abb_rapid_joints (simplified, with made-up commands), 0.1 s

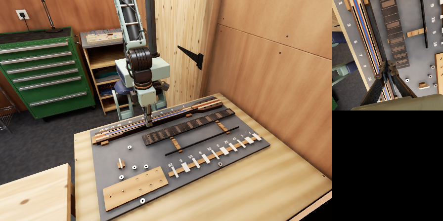R joints 36 22 23 128 -13 32 -91, 388 -97 74, 1 2 -100, 100 -5 1, 3. Torso joints 397. Base. Camera 879 -261 561, -69 35 -64, 46 89 -1
MoveAbsJ [36.3,22.4,22.6,128.0,-13.3,31.7,-91.0], v10, fine, tool0;
g_MoveTo 2.8;
Set_torso [397.1];
Set_base [0.0,0.0,0.0];

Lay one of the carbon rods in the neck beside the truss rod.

MoveAbsJ [42.3,20.5,22.2,131.8,-13.1,30.0,-96.9], v300, fine, tool0;
g_MoveTo 0.0;
Set_base [0.1,-0.1,0.0];
